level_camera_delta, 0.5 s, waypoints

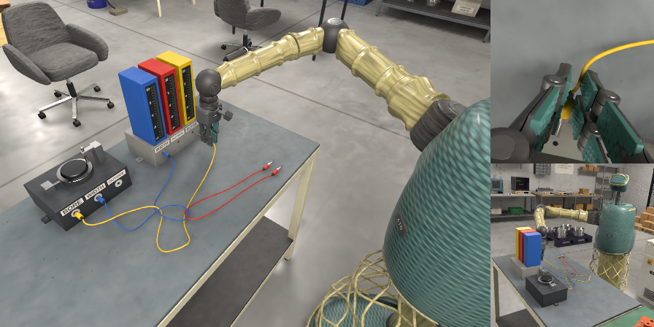R -106 748 928, -4 100 3, -59 0 -81, 13. Camera 804, 2 68 73, 100 -4 0

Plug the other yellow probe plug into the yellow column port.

R487499507499501499487
